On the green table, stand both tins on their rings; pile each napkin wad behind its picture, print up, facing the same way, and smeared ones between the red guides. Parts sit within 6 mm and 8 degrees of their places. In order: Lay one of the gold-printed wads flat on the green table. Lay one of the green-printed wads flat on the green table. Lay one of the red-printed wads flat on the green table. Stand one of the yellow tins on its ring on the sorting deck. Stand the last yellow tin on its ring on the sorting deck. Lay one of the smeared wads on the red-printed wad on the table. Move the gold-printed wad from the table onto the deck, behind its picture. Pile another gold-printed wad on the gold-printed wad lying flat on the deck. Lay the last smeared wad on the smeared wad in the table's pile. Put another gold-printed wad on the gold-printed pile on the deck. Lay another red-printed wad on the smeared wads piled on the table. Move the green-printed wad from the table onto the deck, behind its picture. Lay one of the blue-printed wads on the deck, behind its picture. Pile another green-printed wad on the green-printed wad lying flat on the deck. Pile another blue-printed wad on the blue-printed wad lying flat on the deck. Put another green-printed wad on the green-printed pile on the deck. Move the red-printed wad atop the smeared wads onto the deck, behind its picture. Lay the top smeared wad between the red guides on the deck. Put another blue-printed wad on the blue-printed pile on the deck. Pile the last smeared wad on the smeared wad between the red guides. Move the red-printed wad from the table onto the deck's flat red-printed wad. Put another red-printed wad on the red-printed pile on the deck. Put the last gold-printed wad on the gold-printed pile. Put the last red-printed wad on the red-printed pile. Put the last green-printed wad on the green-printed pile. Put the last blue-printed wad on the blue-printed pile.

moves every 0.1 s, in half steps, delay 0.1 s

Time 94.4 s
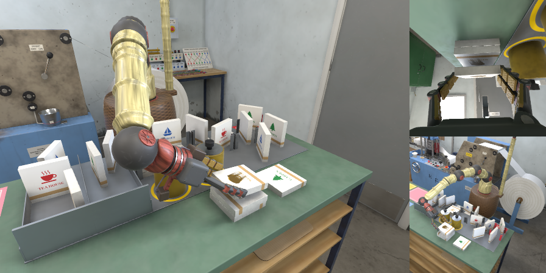C525 R519593370569558543446501584103e444510434

R501496507
Re503550503
Re503552503
Re501550502
hold
R500498503
R501500502500498503500
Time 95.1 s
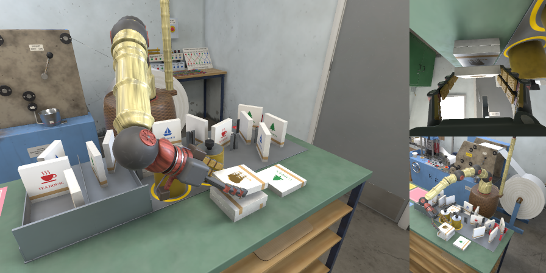C525 R519593371569558543446501584103e444510434

R503508503499496506500
R501520504
R501522504500500500529
R500514503
R500502503
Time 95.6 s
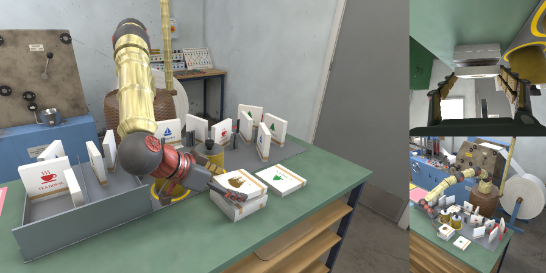C525 R519597371567559545445499583103e446513433

R498498504
hold
hold
hold
hold
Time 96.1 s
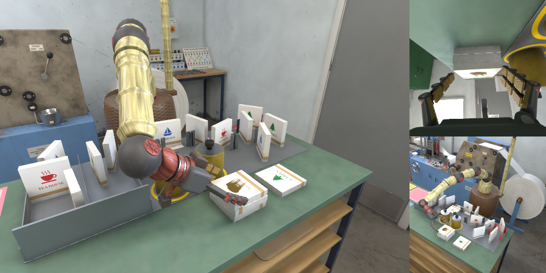C525 R519598371567559545445500584123e445514433

hold
hold
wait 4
R499488508501502504500
R497474515502506509500
R494444528505514519500
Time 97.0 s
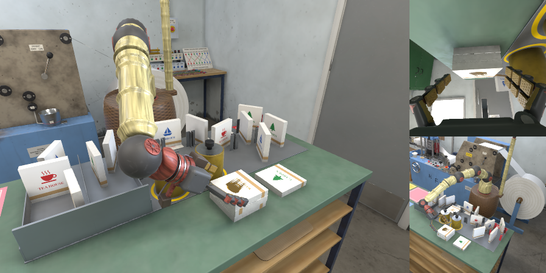C525 R519598371567560544446498584132e445513433

R490420544508522529500
R488416556509530536500
R485434564511534542500
R484448567512538544500
R485466571511544545500
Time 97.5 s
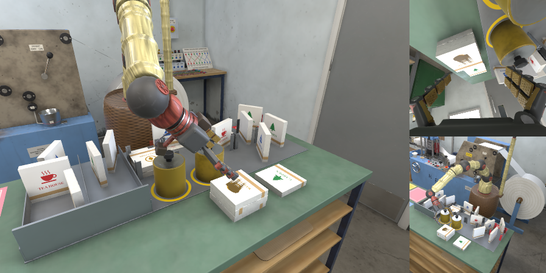C525 R516581383559573534470480593132e445483448

R482480576509552549500
R480488580506556549500
R480488583502558544500
R479490582498560542500
R479490579496562539500
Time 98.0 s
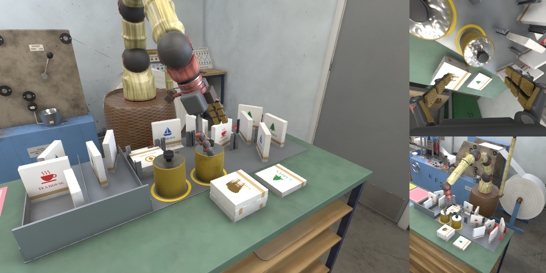C525 R512576403537592516529472592132e446458473

R480492578492562535500
R479492576490562532500
R480490573487560529500
R481490569486558524500
R481492569482558519500
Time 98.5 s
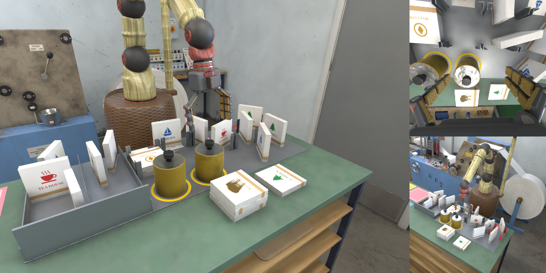C525 R507574424510599494581496559132e446445496

R480492568478558518500e509484546
R480490570475558517500e509492546
R480490570473558514500
R480492573470558511500
R478488574464560509500
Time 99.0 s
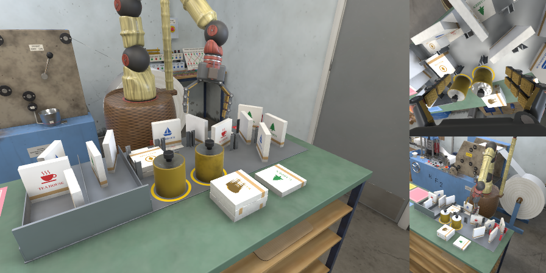C525 R502573443485595474598517507132e446442511

R478490577459560507500
R479492582454560504500
R477496580453558502500
R479508569459548500500
R483520552468534498500
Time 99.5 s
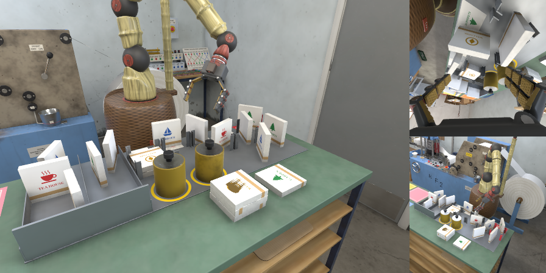C525 R497571464461579454584511447132e451445522

R488524530480520501500
R491520515493510501500
Re501524502
R497500503500500500500
hold
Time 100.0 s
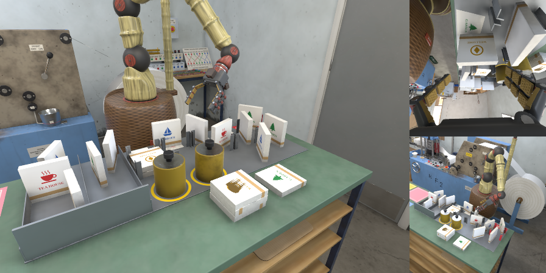C525 R495577472452571448574500432132e458450524

R497498503
Re500512500
hold
hold
R496500498502502499500
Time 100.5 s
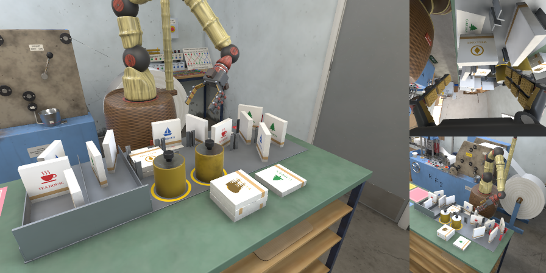C525 R495577472452571448574500432132e458451524

R495506497
R496520498499502498500
R497534500
R498550501500500500500
R498562501
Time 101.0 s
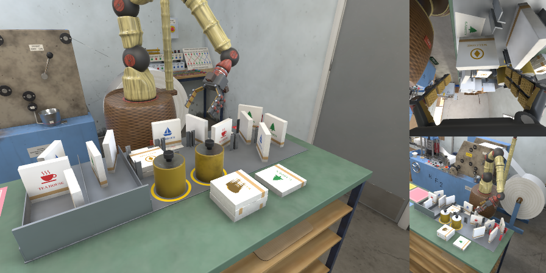C525 R495581472452571449573500431132e460454523

R496568501
R497564500
R496554501
R497542503500498497460
R496524501500500497460
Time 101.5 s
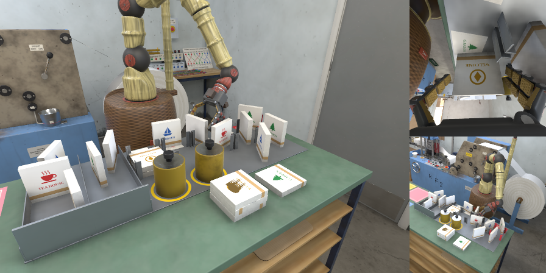C525 R495599471451571449573500431132e471463521

R497510500500500497460
hold
hold
R498496501500500500460
R498498501500500500460
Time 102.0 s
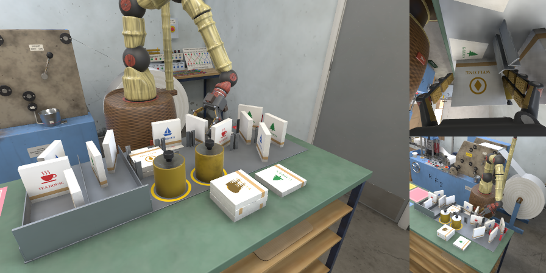C525 R495603471452572449573499431118e472465520

R497498500500500500490
R496498501500500500490
R496498501500500500490
R496498501500500500490
R497498500500500500490
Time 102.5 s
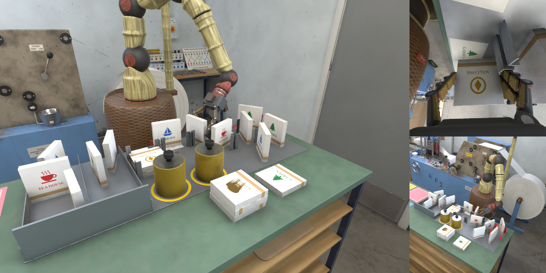C525 R495602472452571449573499431106e472465520

R497498500500500500490
hold
hold
R497500500500500500490
R497500500500500500490
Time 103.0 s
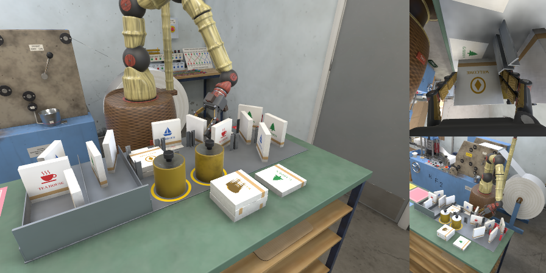C525 R495602472452571449573499431104e472465520

R497500500500500500490
hold
R496494501
R494484499
R497456500
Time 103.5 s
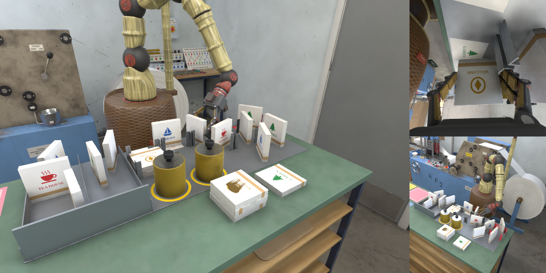C525 R495602472452571449573499431103e472465520

R497426500
R495396497506498501500
R487382490511496504500
R474388475525490508500
R462404459540484511500
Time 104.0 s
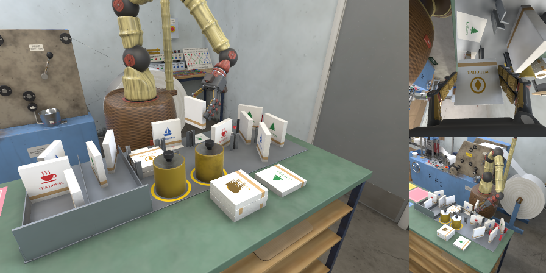C525 R493579470454574452575504434103e458452523

R450422445556476512500
R443440436564470510500
R439470431566468508500
R440502433565466504500
R440530433564462500500
